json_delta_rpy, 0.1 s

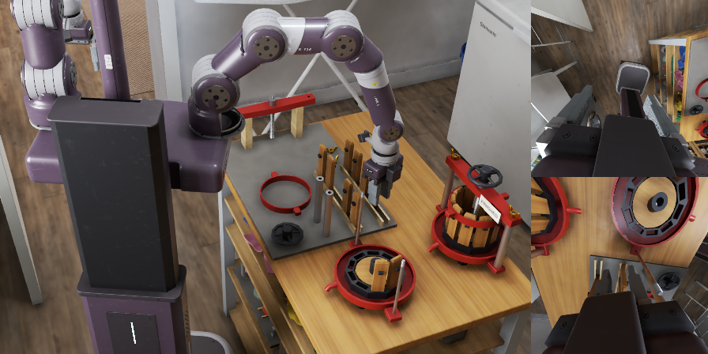R 116 -591 179, -1 0 -100, -70 71 0, 32. L 346 225 386, 0 0 -100, 0 -100 0, 94. Base. Camera -1302 -405 1408, 77 6 -64, 8 -100 1

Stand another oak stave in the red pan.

{"right": {"position": {"x": 10.1, "y": 8.9, "z": -2.1}, "rotation": {"roll": -0.3, "pitch": 0.1, "yaw": -3.9}}}
